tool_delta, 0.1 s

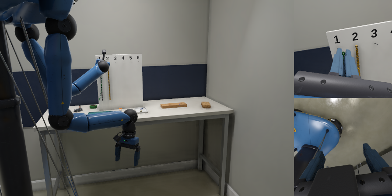R -113 556 1023, -10 99 -11, 92 5 -39, 94. L -330 111 1666, -21 -6 98, 91 34 21, 8. Base. Camera 1283, 0 23 97, 100 2 0

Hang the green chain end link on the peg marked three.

R500500500 L516548504495495485493 B500500500
